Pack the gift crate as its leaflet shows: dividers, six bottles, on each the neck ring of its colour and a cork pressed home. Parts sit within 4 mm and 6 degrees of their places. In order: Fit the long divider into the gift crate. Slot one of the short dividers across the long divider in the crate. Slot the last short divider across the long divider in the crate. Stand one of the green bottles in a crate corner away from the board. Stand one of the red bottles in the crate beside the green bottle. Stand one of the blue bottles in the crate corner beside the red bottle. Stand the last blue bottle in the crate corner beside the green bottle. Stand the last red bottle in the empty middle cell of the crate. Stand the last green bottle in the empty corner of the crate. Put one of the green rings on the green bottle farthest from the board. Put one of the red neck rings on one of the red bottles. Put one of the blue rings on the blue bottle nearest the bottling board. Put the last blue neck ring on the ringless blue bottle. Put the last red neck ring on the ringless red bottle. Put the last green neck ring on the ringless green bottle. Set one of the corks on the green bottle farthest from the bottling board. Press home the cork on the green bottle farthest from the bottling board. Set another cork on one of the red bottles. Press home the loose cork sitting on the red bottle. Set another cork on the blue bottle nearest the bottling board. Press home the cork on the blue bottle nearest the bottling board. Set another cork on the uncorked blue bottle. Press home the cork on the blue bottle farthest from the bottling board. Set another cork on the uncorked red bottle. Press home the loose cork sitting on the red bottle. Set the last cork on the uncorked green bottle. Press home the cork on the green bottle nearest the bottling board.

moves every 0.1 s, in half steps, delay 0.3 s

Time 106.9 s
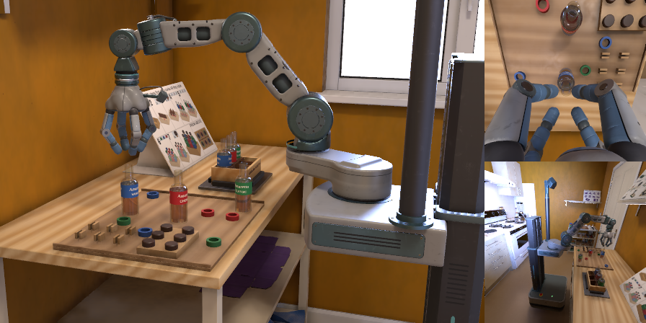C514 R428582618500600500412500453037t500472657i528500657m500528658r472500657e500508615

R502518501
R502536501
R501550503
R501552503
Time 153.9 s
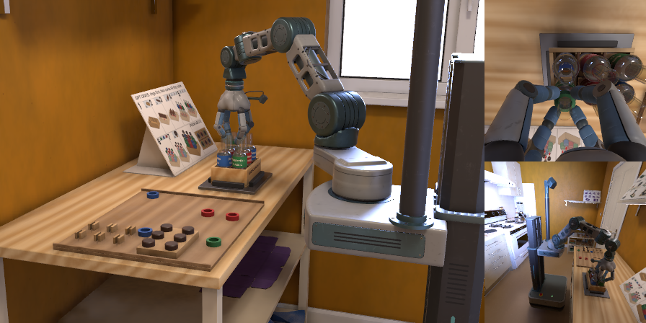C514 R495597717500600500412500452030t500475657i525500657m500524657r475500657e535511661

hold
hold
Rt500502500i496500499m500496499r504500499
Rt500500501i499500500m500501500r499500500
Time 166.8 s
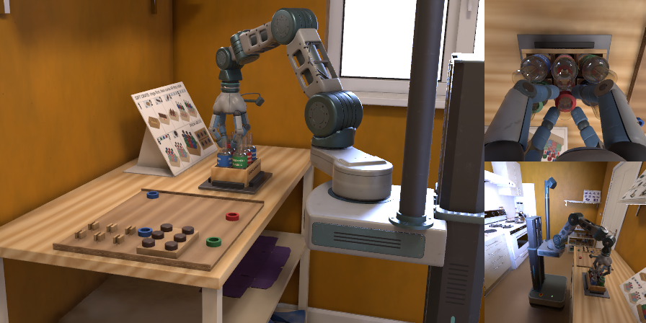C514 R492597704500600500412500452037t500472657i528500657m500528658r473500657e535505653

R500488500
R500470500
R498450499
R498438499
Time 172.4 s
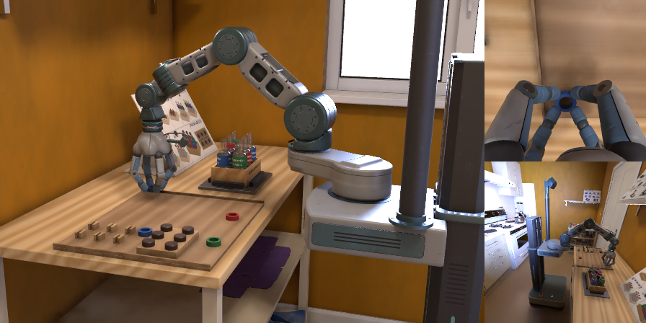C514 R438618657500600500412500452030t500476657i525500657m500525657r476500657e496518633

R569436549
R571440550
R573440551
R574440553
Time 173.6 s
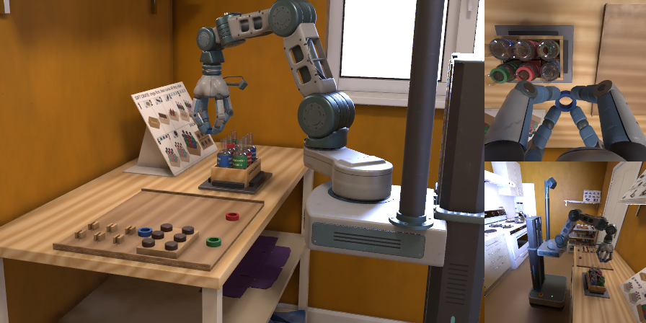C514 R480581687499600500412499452030t500476657i525500657m500525657r476500657e532500640

R508532506
R500522500
hold
hold
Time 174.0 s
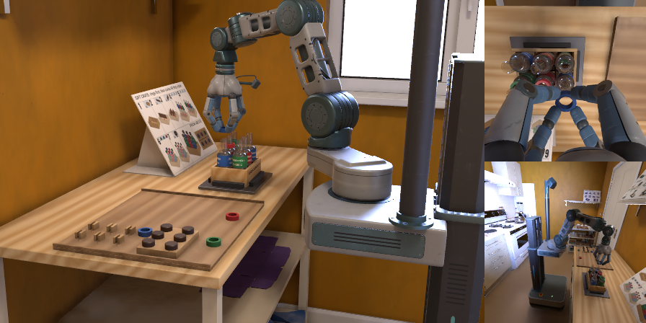C514 R488583692500600499412499452030t500476657i525500657m500525657r476500657e537499642

hold
R500502500
R501504498
R503508499
R500510500
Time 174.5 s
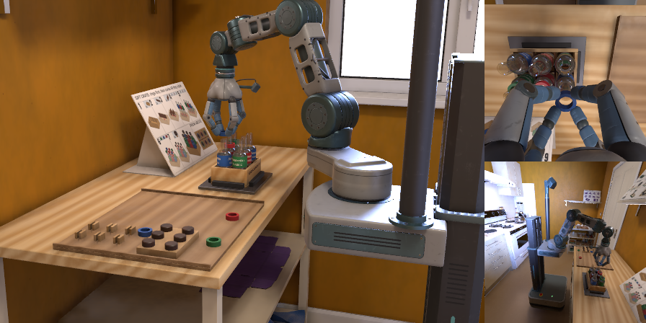C514 R488585692500600500412500452030t500476657i525500657m500525657r476500657e537500643

R500512500
R500512500
R500512500
R500512500
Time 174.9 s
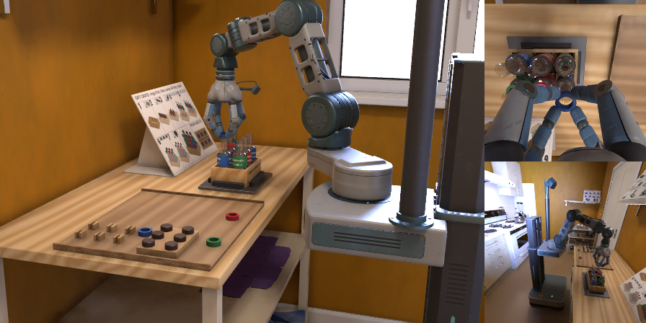C514 R488586692500600500412500452030t500476657i525500657m500525657r476500657e536500643

R500512500
R500510500
R500510500
R500512500
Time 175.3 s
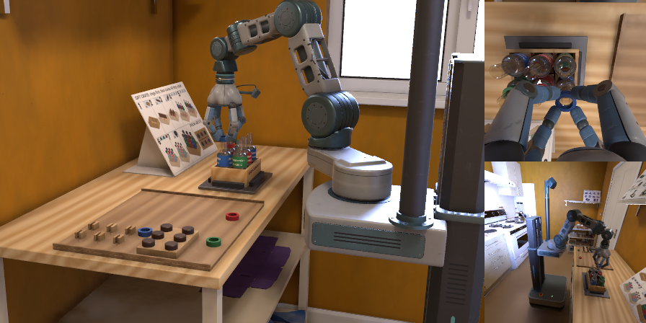C514 R488589692500600499412500452030t500476657i525500657m500525657r476500657e536500644

R500512500
R501512498
R501512498
R500512500
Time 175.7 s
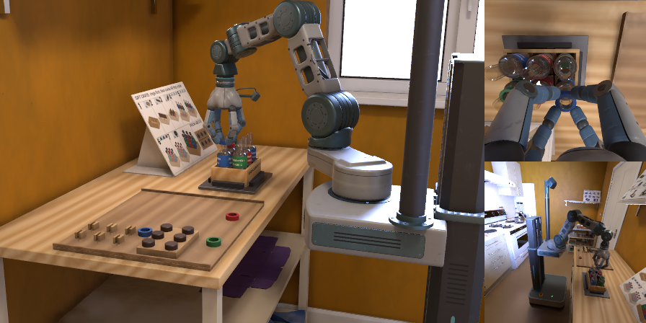C514 R488591692500600500412500452030t500476657i525500657m500525657r476500657e535501644

R499510502
R500510500
R500512500
R500512500
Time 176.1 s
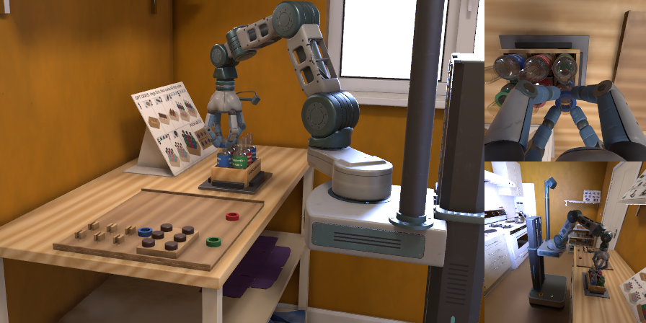C514 R488594692500600499412500452030t500476657i525500657m500525657r476500657e535501645

R500512500
hold
Rt500503499m501492497
R500500500
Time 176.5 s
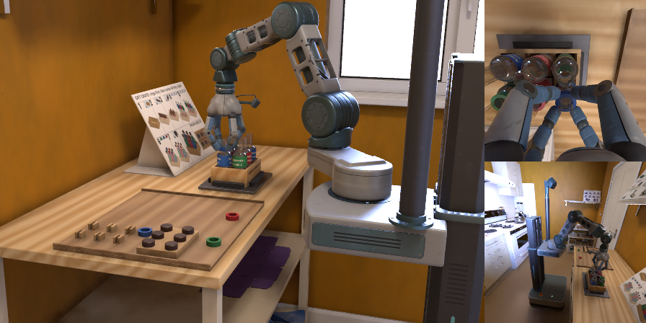C514 R488596692500600500412500452030t500476657i525500657m500525657r476500657e534502645

hold
hold
hold
hold
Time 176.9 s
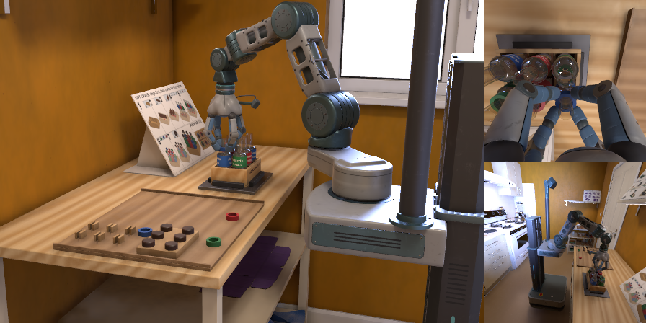C514 R488596692500600500412500452031t500476657i525500657m500525657r476500657e534502646

hold
Rt500502500i496500499m500496499r504500499
Rt500501500i501500500m500501500r501500500
Rt500498500i502500500m500502500r498500500
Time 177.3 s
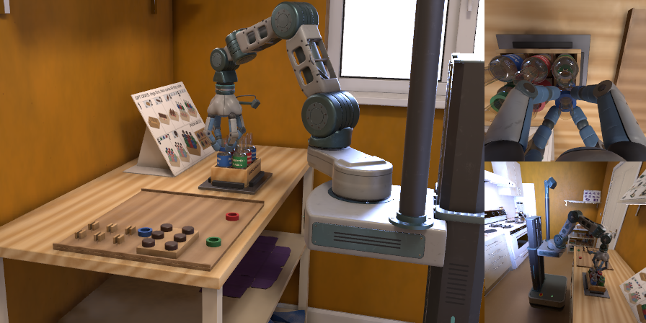C514 R488596692500600500412500452031t500476657i525500657m500525657r476500657e534502646

Rt500496500i504500500m500504500r496500500
Rt500495500i504500500m500504500r495500500
Rm500504500r495500500
Rt500497500
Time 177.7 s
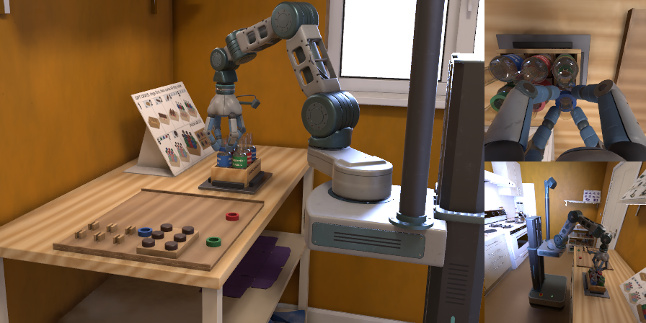C514 R488596692500600500412500452034t500474657i527500657m500527658r475500658e534502646

Ri501500500r498500500
R500488500i501500500
R500466500
R501446498
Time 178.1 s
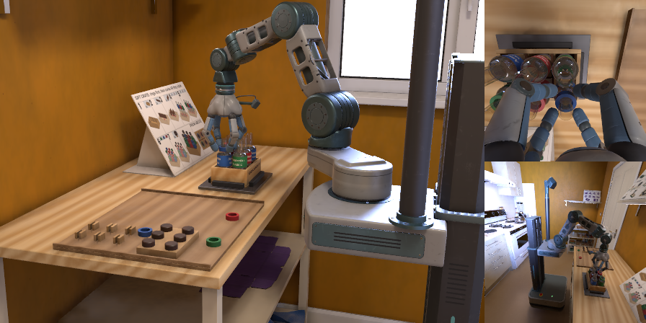C514 R488597692500600500412500452043t500469657i530500657m500531658r470500658e534502646

R498436495
R489446477
R477464448
R467486418
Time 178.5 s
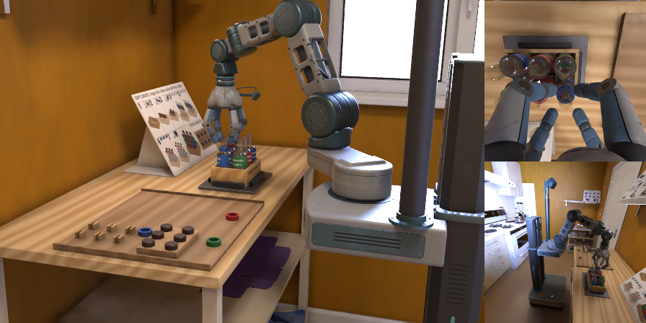C514 R488589692500600500412500452044t500469657i531500657m500531658r469500658e536500644

R460502401
R457512395
R455518394
R457520395
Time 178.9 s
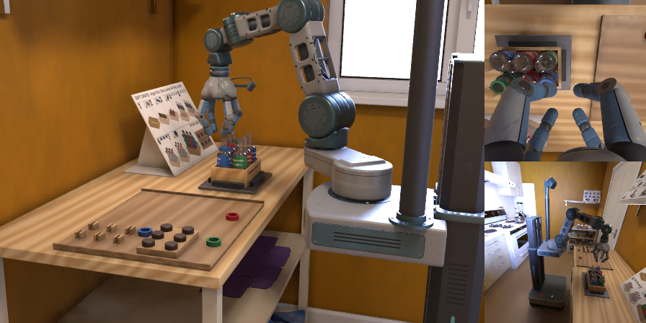C514 R483582680500600500412500452044t500469657i531500657m500531658r469500658e537497637

R458520393
R458520393
R457520395
R457520395
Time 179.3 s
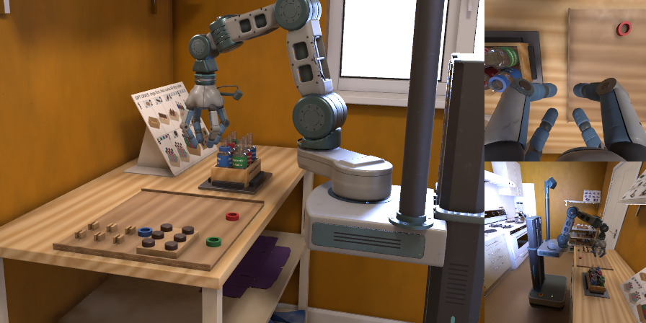C514 R474586657500600500412500452044t500469657i531500657m500531658r469500658e534495627

R457520395
R458520393
R458518393
R458518393
